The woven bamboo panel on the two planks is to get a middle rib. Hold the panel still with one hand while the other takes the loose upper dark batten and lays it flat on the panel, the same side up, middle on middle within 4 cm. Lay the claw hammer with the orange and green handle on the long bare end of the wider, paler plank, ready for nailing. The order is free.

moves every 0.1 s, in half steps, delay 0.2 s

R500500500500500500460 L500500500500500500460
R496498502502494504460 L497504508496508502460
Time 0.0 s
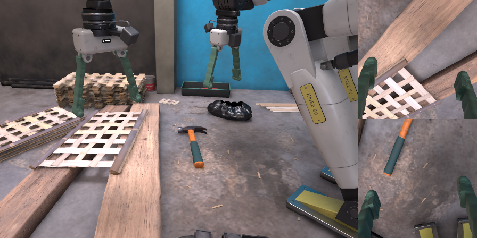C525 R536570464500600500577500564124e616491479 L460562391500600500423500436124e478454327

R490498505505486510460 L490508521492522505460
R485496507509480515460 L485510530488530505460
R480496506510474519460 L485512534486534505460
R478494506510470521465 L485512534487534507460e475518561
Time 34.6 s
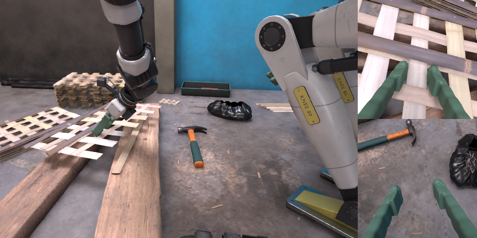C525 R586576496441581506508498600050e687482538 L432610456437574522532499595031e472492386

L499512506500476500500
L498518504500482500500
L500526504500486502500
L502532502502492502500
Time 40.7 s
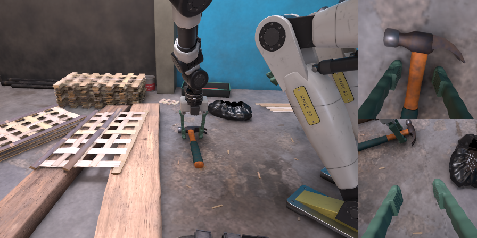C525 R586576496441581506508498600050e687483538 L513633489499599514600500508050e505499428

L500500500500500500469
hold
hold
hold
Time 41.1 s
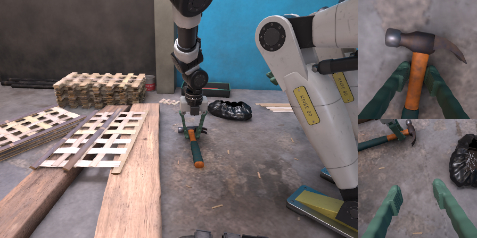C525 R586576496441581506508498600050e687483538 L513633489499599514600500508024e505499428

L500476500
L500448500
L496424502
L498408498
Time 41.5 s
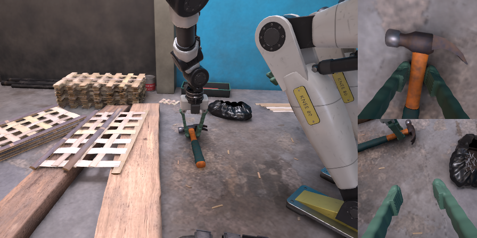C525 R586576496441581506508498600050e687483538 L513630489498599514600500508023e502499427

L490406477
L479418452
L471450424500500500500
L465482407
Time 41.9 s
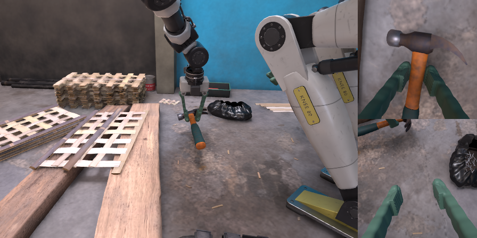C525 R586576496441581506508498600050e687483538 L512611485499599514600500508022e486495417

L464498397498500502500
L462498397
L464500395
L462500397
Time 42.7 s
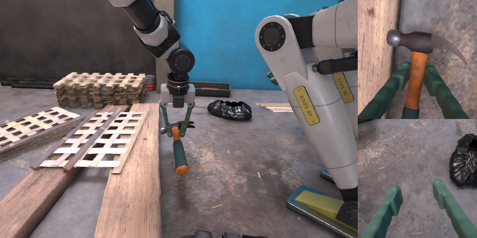C525 R586576496441581506508498600050e687483538 L497607443496599514600503508022e466486380

L464500397
L462498397498498502500
L464498397
L464498397500500502500e491458445
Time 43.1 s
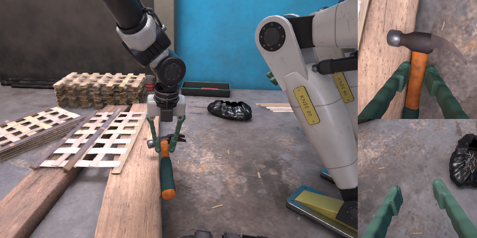C525 R586576496441581506508498600050e687483538 L489608420495599514600504508022e462478363

L464500397
L465498399500500502500
L467498405
L468500411
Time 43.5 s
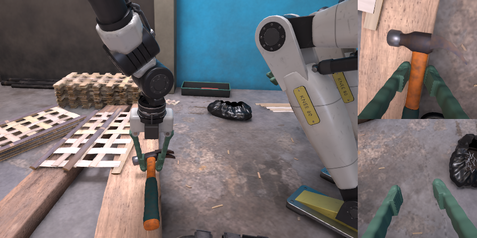C525 R586576496441581506508498600050e687482538 L481608397494599514600505508022e460469350

L471504420498498502500
L475508430
L481522448500500504500
L489534465
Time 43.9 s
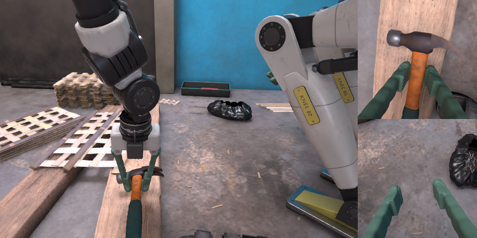C525 R586576496441581506508498600050e687482538 L474609379493599513599506509022e461463341

L496538482
L497536492498500500500
L500528498
L500520500
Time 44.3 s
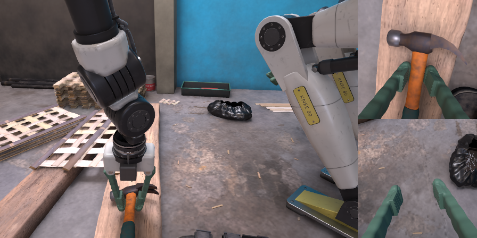C525 R586576496441581506508498600050e687482538 L472617372492599514599507509022e463466340

L502514498
hold
hold
L500508498502498496525
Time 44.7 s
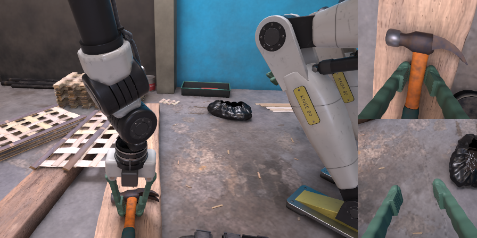C525 R586576496441581506508498600050e687482538 L472620372491599513599508508023e465470342

hold
hold
hold
L500500500500500500500
hold
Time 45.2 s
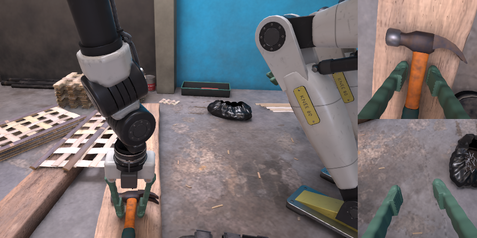C525 R586576496441581506508498600050e687483538 L472621372492599513599507509036e465471342

L502498500
L500480500
L500456500
L502432502
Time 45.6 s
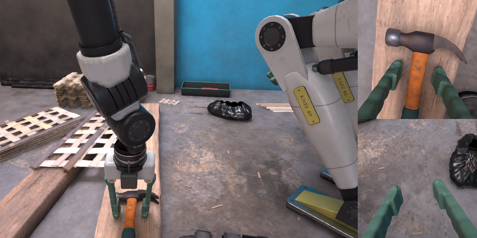C525 R586576496441581506508498600050e687483538 L472621372492599513599507509048e465471342

L509418507e476434476
L520414518
L535418529
L541430534
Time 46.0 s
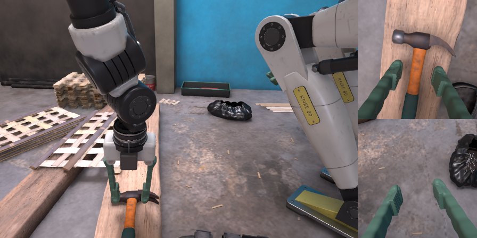C525 R586576496441581506508498600050e687483538 L473607373491599513599507509048e461459337

L542442536
L539452533
L532460525
L520476516
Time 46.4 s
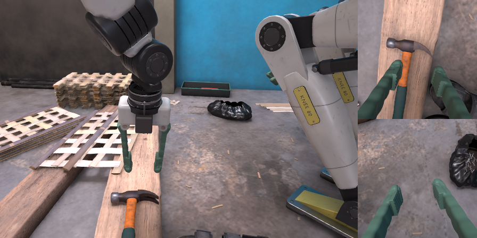C525 R586576496441581506508498600050e687483538 L481591379492599513599507509048e459451334

hold
hold
hold
L500500500
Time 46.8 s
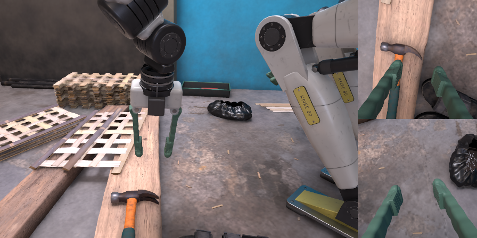C525 R586576496441581506508498600050e687483538 L485586383492599513599507509048e459449333

hold
hold
hold
hold
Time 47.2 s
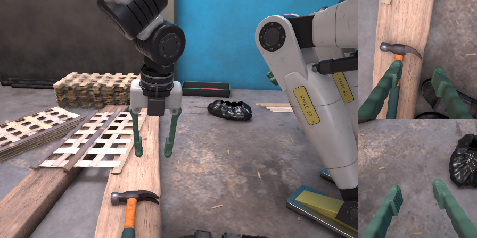C525 R586576496441581506508498600050e687483538 L485586383492599513599507509048e459449333

hold
hold
hold
hold
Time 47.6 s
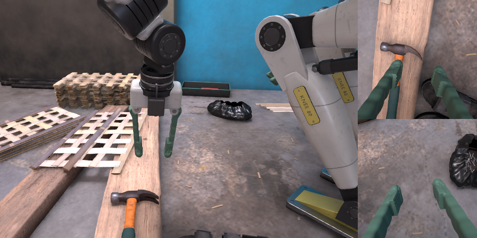C525 R586576496441581506508498600050e687483538 L485586383492599513599507509048e459449333

done
